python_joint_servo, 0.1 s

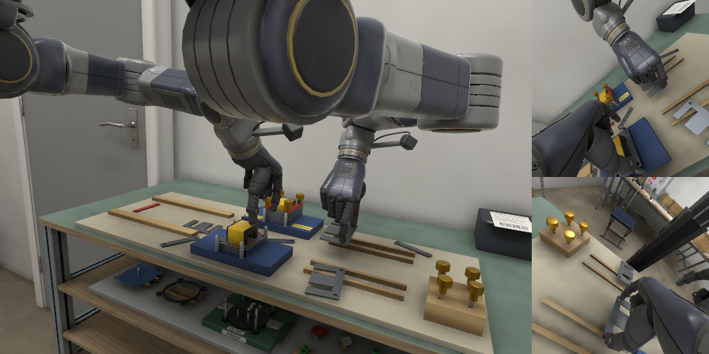R joints 22 85 -97 53 106 -106 -147, 514 -183 72, 14 -1 -99, -99 1 -14, 43, tips 15 7 124, 15 85 125, 6 45 62, -10 42 56, -22 42 51. L joints 4 86 -96 108 48 -95 104, 400 -47 114, 0 0 -100, -100 0 0, 45, tips 15 -6 124, 15 -88 126, 6 -44 74, -10 -40 66, -21 -39 59. Torso joints 562. Base. Camera -157 -336 329, 86 45 -23, 47 -88 4
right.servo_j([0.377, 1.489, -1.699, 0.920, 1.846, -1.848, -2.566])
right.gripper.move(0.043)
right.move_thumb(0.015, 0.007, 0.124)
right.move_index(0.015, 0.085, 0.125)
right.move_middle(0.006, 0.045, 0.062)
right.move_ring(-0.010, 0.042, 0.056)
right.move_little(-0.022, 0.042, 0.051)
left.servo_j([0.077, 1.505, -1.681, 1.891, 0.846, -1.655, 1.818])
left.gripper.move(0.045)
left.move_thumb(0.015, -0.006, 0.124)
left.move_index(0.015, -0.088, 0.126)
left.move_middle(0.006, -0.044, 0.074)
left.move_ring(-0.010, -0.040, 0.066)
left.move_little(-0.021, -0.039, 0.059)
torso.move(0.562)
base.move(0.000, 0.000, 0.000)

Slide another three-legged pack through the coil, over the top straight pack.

right.servo_j([0.385, 1.493, -1.693, 0.947, 1.850, -1.849, -2.545])
right.gripper.move(0.028)
right.move_thumb(0.016, 0.030, 0.122)
right.move_index(0.017, 0.063, 0.123)
right.move_ring(-0.010, 0.043, 0.056)
left.servo_j([0.106, 1.503, -1.681, 1.918, 0.839, -1.644, 1.812])
left.move_thumb(0.015, -0.005, 0.124)
left.move_ring(-0.010, -0.041, 0.065)
